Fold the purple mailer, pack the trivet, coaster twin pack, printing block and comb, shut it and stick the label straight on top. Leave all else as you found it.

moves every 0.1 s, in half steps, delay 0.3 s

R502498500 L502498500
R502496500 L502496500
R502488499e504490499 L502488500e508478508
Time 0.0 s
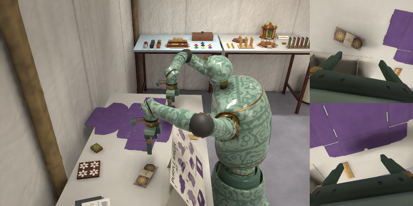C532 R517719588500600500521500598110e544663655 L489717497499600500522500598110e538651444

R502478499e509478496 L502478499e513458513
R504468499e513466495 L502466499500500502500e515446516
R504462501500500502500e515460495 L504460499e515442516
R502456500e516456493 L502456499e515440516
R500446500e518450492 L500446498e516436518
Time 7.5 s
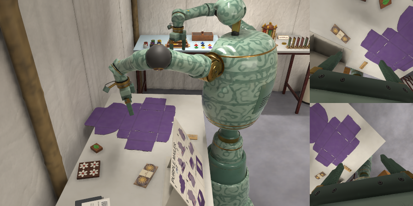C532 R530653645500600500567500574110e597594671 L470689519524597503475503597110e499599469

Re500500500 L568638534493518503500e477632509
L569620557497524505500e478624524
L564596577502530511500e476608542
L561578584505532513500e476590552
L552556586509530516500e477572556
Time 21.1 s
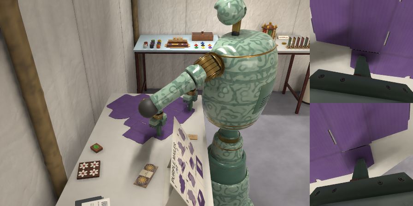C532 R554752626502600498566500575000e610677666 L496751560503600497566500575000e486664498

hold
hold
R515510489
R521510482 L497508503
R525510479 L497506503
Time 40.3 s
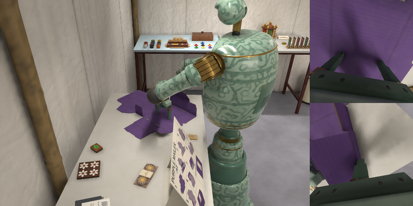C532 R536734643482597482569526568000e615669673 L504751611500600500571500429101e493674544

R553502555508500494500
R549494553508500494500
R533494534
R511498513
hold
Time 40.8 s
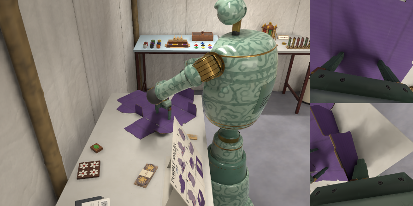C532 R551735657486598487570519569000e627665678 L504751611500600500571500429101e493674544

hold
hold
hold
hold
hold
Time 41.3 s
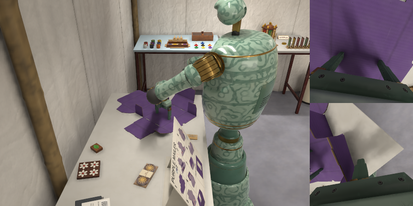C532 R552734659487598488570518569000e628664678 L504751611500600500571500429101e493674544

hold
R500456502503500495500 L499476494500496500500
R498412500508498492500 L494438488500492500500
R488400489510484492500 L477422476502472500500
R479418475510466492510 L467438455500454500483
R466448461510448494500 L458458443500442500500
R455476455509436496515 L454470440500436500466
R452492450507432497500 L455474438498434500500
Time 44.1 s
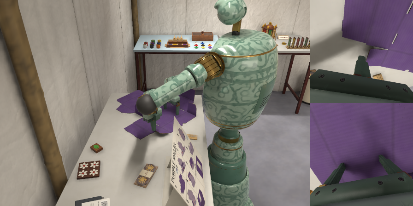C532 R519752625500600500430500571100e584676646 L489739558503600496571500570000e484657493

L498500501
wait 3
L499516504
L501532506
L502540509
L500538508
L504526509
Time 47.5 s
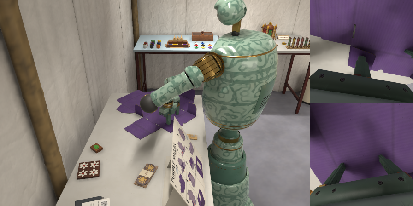C532 R519752625500600500430500571100e584676647 L508741579503600496571500570000e484667514

L405488459
L401492465
L398498472500498502500
L398506478501498502500
L396514488503500505500
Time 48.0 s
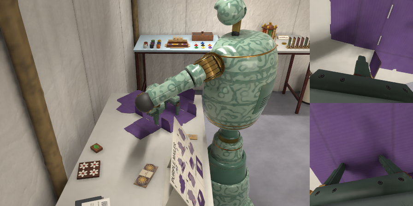C532 R519752625500600500430500571100e584676647 L485735566504600496571500570000e482657499

L397524493503500505500
L398528497503500505500
L406528499505500505500
L440518501
hold
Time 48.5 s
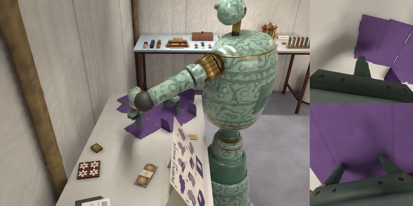C532 R519752625500600500430500571100e584676647 L458740562502600498571500571000e482657500

L497500503
L500500502
hold
hold
hold
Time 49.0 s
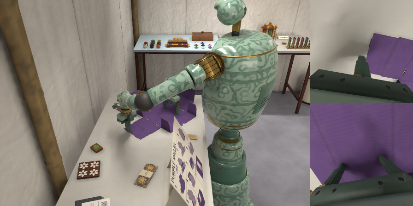C532 R519752625500600500430500571100e584676647 L451742561500600500571500571000e482658503

L502534500
L502564500
L504558501
L503530503
L508510510
L515506516
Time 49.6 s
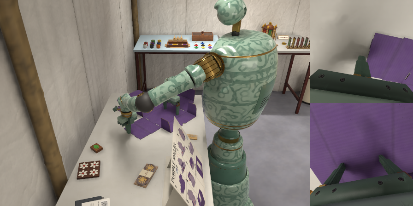C532 R519752625500600500430500571100e584676647 L451751561500600500571500571000e483663506

L517506516
L511504513
L508492508
L504480507
L504466507
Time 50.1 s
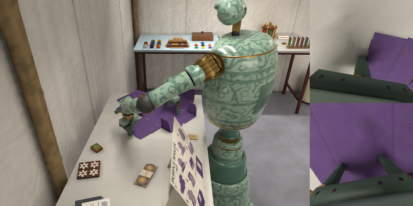C532 R519752625500600500430500571100e584676647 L453752563499600499571501571000e483664507

L508460510
L513458515
L520458521
L527460527
L530464532
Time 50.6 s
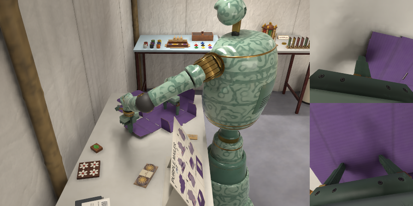C532 R519752625500600500430500571100e584676647 L454744564499600499571501571000e482660505

L533470534
L538478540
L543492545511500490500
L543508545519500482500
L534520532522500476500
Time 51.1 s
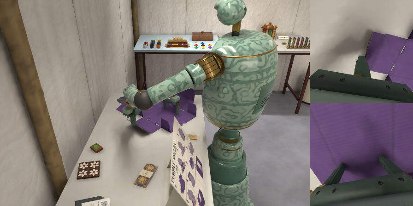C532 R519752625500600500430500571100e584676647 L460735570499600499570501571000e481657505

L525528524522502476500
L513542513519500482500
L501550502511500490500
L495554495500500500500
L493550494494500509500
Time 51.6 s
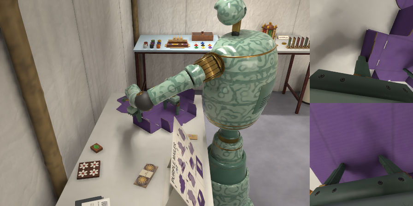C532 R519752625500600500430500571100e584676647 L469740579516597516569477569000e483662506

L495544497489500512500e503510523
L498532500489500512500
L501506504492500508500
L503480503
L505464505
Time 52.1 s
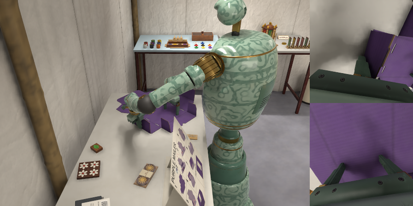C532 R519752625500600500430500571100e584676647 L467750577512598512570483570000e484666510

L508458508500500498500
L513456515503500497500
L518454519505500495500
L525456526508500494500
L530460532508500492500
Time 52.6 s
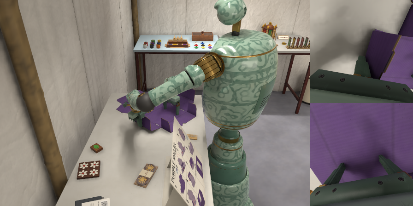C532 R519752625500600500429500571100e584676647 L468744578511599510570485570000e482662509

L537468537509500490500
L540478540508500492500
L545490545
L541504542
L510516511
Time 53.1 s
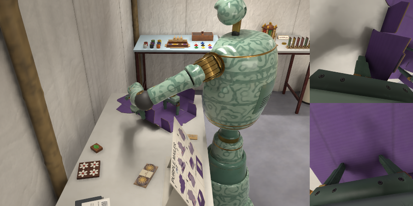C532 R519752625500600500429500571101e584676647 L476733586517597517569476569000e481660509

L469512474498500501500
L446508449497500505500
L445506446494500507500
L444500448492500506500
L447494453494500507500
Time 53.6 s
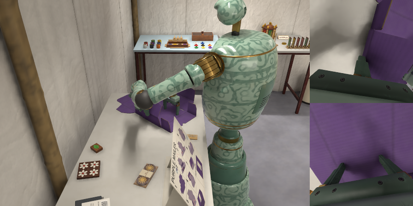C532 R519752625500600500429500571101e584676647 L475734585516597516569477569000e482660509

L464494469497500505500
hold
L498500500
hold
hold
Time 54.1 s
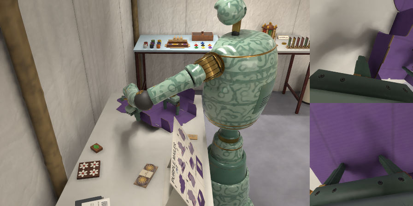C532 R519752625500600500429500571101e584676647 L465734575512598513570483569000e481657504

L498500500
hold
L498500500
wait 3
L530500468
L560500436
L574498421
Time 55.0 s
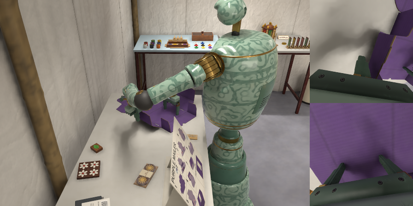C532 R519752625500600500429500571101e584676647 L465734575512599512570483569000e481657503

L575498423
L580502437496500499500
L589508451494500501500
L599512474489500504500
L601516497484500507500
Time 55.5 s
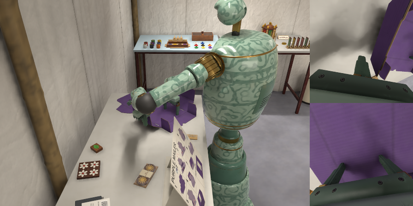C532 R519752625500600500429500571101e584676647 L481733559511599512570484570000e486651485

L602518511482500508500
L594520518484500507500
L574524534488500506500
L548522548e501548574
L516502545
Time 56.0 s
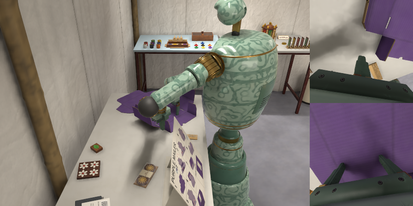C532 R519752625500600500429500571101e584676647 L507737556505600500570496571000e487660491

L493478531
L479466522
L474462525
L468466532
L463472537
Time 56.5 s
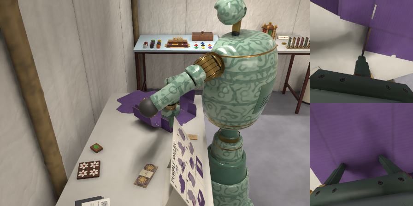C532 R519752625500600500429500571101e584676647 L514737565504600496570500571000e485665502

L458480541500500502500
L454486549
L453496551
L454506549
L457518545
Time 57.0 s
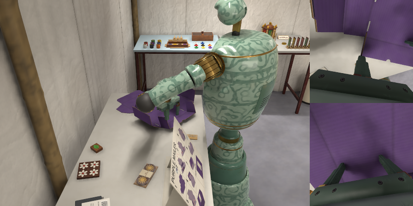C532 R519752625500600500430500571101e584676646 L506729573504600496570500571000e482661509

L459526542
L467532535
L473534527
L485530513
L501520496
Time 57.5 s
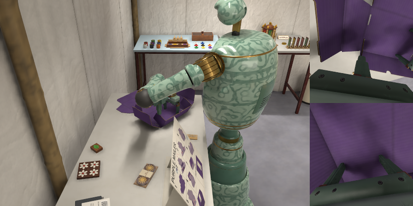C532 R519752625500600500430500571101e584676647 L495729586503600496570500571000e482662518

L531498464
L552478436
L539466437
L507460461
L463468510503500503500
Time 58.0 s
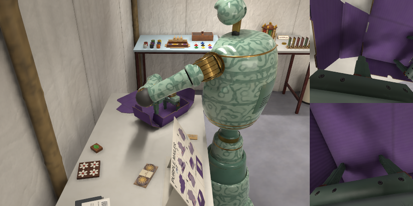C532 R519752625500600500430500571101e584676647 L496729585503600497571500571000e481661515

L431484552507500506500
L418500578508500508500
L417506583510500511500
L417508583510500511500
L415508585512500511500
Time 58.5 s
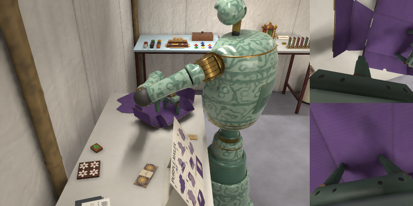C532 R519752625500600500430500571101e584676647 L488722587499600501570500571000e480658515

L415508585511500513500
L417508585511500513500
L420514586510502511500
L425524585510502509500
L438540580506500508500
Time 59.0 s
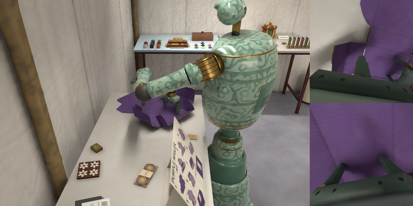C532 R519752625500600500430500571101e584676647 L467724608491599509570500571000e482660532

L450552573
L473560545
L491564512
L505538489
L515500481503500503500
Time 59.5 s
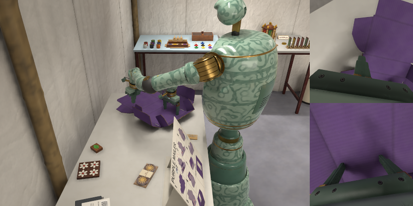C532 R519752625500600500430500571101e584676647 L453735626488598512570500571000e492662558

L522470476
L527464471
L532466466502500500500
L538472462
L545482455500500500500
